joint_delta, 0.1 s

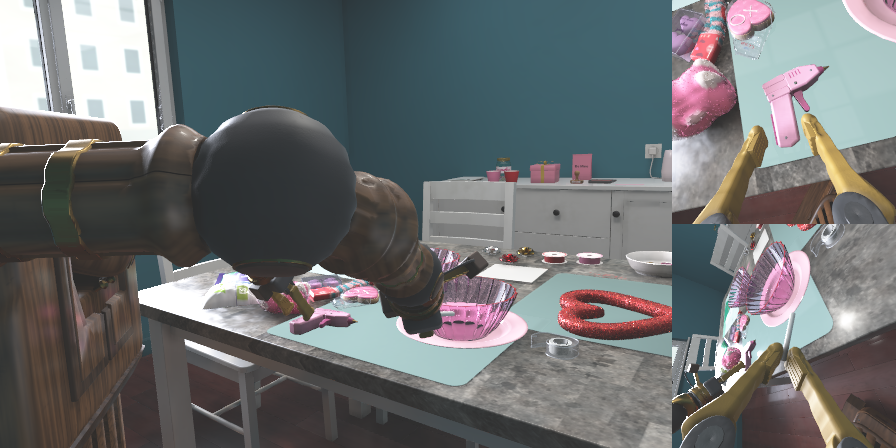R joints 94 16 65 86 118 8 51, 542 111 897, 27 81 -52, 7 -55 -83, 5. L joints 97 84 51 136 27 78 112, 357 433 813, 44 41 -80, 69 -73 0, 44. Torso joints 355. Camera 368 -593 1152, 8 98 -16, 99 -9 -5

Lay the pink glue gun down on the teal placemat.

R500500500500500500500495 L485483491481486485519500
